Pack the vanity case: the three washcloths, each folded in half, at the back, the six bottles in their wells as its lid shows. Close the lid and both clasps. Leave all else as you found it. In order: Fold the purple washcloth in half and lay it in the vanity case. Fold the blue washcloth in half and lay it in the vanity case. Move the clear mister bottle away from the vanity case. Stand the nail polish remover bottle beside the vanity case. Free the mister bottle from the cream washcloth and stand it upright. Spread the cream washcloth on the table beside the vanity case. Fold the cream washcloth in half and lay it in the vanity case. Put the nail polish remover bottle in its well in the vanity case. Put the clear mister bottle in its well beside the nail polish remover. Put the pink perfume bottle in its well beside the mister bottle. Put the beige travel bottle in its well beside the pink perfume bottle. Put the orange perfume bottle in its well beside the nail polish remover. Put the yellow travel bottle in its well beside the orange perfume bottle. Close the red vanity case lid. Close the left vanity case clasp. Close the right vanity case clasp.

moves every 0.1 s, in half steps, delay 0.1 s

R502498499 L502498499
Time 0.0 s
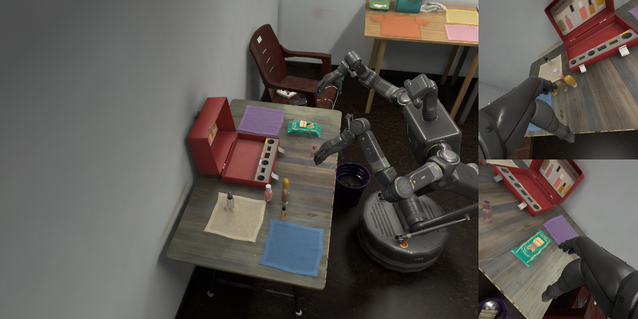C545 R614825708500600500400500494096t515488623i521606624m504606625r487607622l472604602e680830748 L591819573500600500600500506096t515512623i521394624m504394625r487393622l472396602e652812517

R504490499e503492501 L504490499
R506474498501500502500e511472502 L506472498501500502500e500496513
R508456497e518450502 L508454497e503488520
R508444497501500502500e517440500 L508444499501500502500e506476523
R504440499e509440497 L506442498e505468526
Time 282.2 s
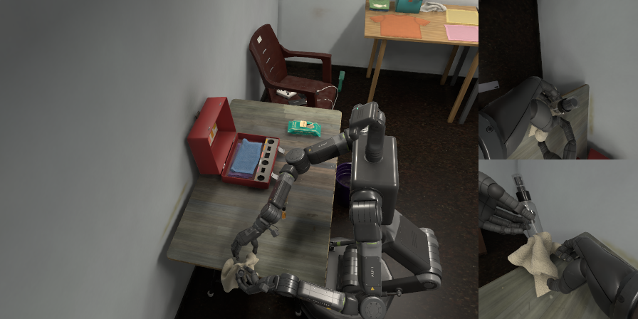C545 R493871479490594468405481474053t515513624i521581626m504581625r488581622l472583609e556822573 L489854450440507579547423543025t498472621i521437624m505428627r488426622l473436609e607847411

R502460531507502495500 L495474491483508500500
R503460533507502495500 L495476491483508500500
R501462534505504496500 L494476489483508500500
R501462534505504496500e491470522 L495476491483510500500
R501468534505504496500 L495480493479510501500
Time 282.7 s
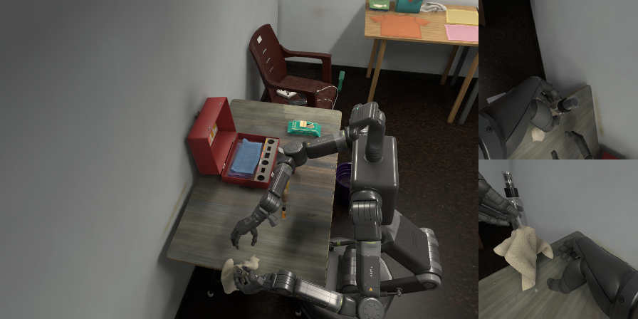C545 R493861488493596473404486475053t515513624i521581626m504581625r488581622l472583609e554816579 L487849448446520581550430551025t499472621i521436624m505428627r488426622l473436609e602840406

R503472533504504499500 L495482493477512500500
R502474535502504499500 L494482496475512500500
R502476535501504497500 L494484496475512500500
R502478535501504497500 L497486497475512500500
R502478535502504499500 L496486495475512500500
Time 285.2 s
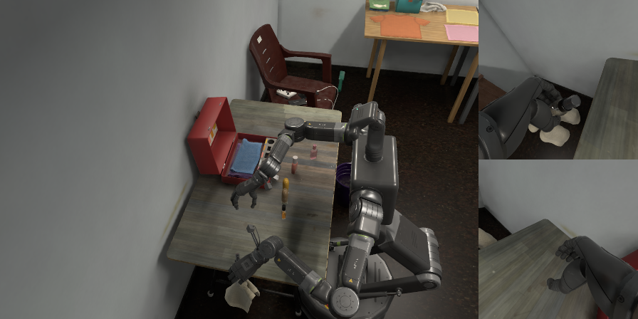C545 R494840524495598480400494495053t515513624i521581626m504581625r488581622l472583609e555803607 L487850451484595527584499555025t500473622i521436625m505428627r488427622l473436609e575816400

R504492518499504498500 L508512518475512500500
R503490516501504497500 L509512520475512500500
R503490516502504499500 L507514521477512500500
R503492514500504500500 L510516522477512500500
R503494514 L510518524475512500500
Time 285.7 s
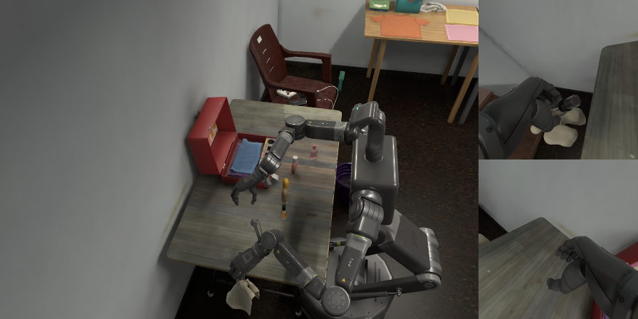C545 R494838527495598480400495498053t515513624i521581626m504581625r488581622l472583609e556802609 L488854455486599508589509545025t500473622i521436625m505428627r488427622l473436609e571821404

R505494513499502498500 L511518526475512500500t512461483
R504494511500504500500e500490506 L514522527476512498500
R505494509500504500500 L516524528476512498500
R505494509 L517526530475512500500
R503494509500502500500 L517524530475512500500
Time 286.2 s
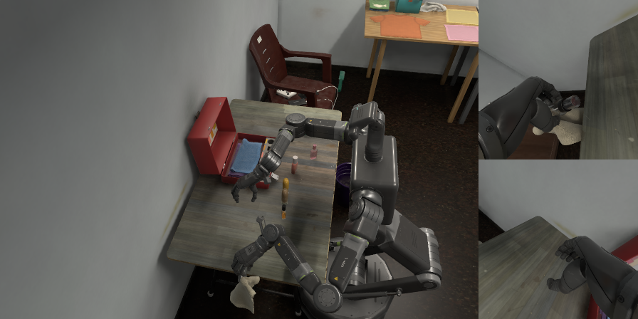C545 R494837530495598480400495501053t515513624i521581626m504581625r488581622l472583609e556800611 L492862461486598485594518530025t499472621i521437624m505428627r488427622l473436609e566829411

R503494509500504500500 L514524529475512500500
R505496507500504500500 L515526531474514498500
R505496507 L517528530476512498500
R505496507500502500500 L517528530477512500500
L516528533481510500500
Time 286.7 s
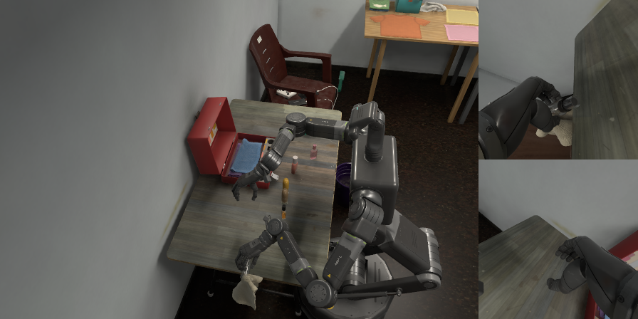C545 R495837532495598480400496504053t515513624i521581626m504581625r488581622l472583609e557800612 L495869468484592465596522515025t499472621i521437624m505428627r488427622l473436609e563835418

L514528533485508499500
L510524530487506500500
L509520525490504501500
L508514516494502500500
L506508511496502499500
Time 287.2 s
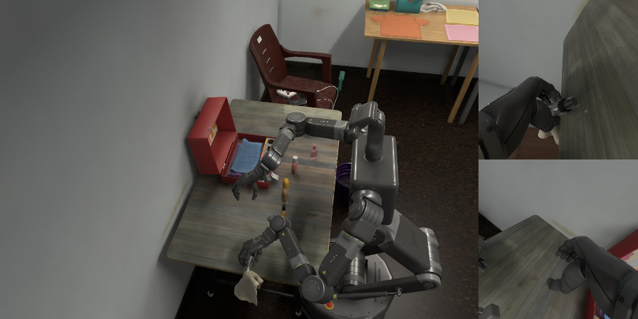C545 R495837532495598480400496504053t515513624i521581626m504581625r488581622l472583609e557800612 L498876475482588456597523507025t499472621i521437624m505428627r488427622l473436609e561841425

hold
hold
hold
hold
hold
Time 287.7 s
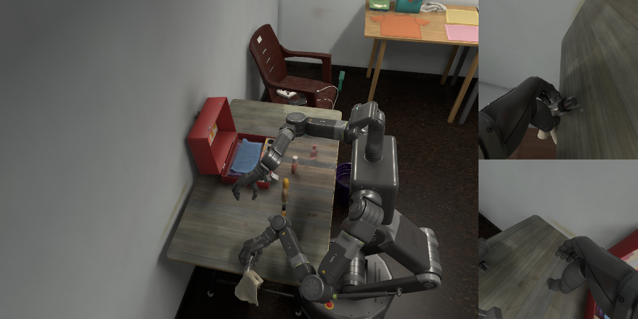C545 R495837532495598480400496504053t515513624i521581626m504581625r488581622l472583609e557800612 L498876475482588455597523507025t499472621i521437624m505428627r488427622l473436609e561841425

hold
hold
hold
hold
hold
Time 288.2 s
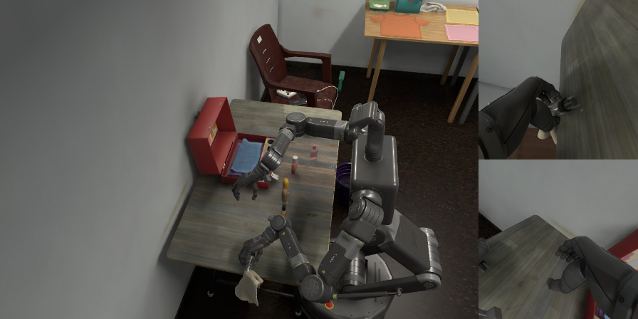C545 R495837532495598480400496504053t515513624i521581626m504581625r488581622l472583609e557800612 L498876475482588456597523507025t499472621i521437624m505428627r488427622l473436609e561841425

hold
hold
hold
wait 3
L503498501
L503500501
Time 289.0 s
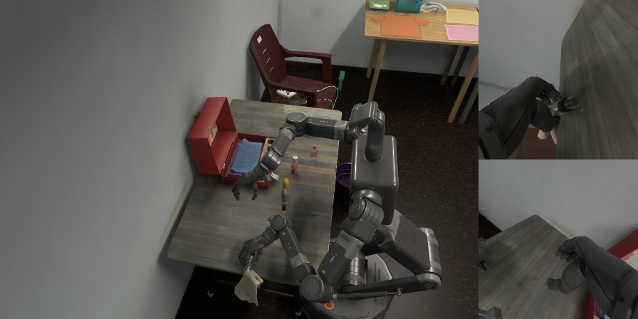C545 R495837532495598480400496504053t515513624i521581626m504581625r488581622l472583609e557800612 L498876475482588455597523507025t499472621i521437624m505428627r488427622l473436609e561841425

hold
L503500501
L503500501
L501502502
hold
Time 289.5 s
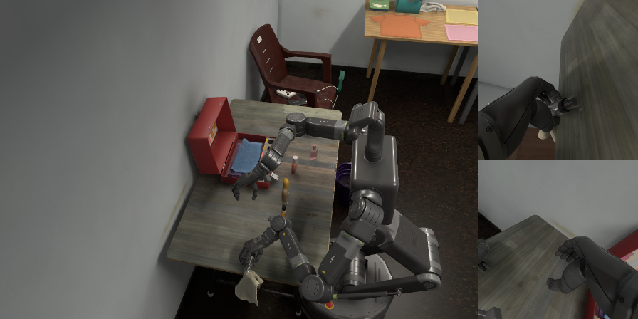C545 R495837532495598480400496504053t515513624i521581626m504581625r488581622l472583609e557800612 L498877475482588455597523507025t499472621i521437624m505428627r488427622l473436609e561841425

L503500501
L503500501t514461483i500520492r500505500
L503502501
hold
L503496501
hold
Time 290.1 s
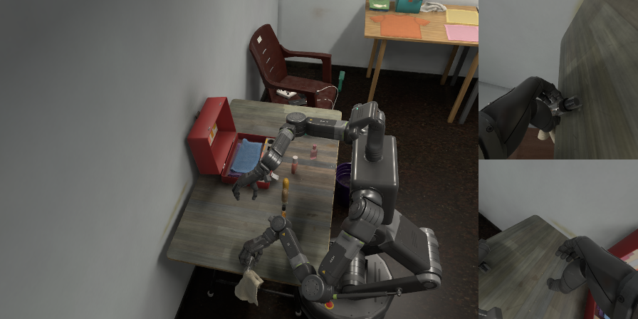C545 R495837532495598480400496504053t515513624i521581626m504581625r488581622l472583609e557800612 L498877475482588455597523506025t499472622i523437624m505428627r488426622l473436609e561841425

hold
hold
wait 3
Lt512465487i497516494m500515495
Lt505485497i499507498m500506498r500502500
Lt500501500i501500500m500499500r500499500
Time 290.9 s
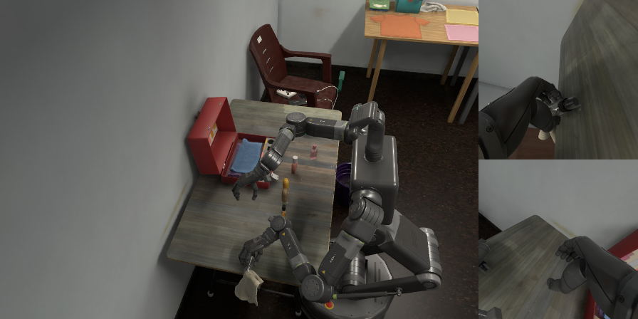C545 R495837532495598480400496504053t515513624i521581626m504581625r488581622l472583609e557800612 L498877475482588455597523506025t499473622i522437625m505428627r488426622l473436609e561841425

Li501499500l500499500
Lt500501500i500498500m500498500r500498500l500497500
Lt500501500i500498500m500498500r500497500l500496500
Lt501504500i500496500m500496500r500495500l500495500
Lt508509501i499491500m500494499r500493500l500488500
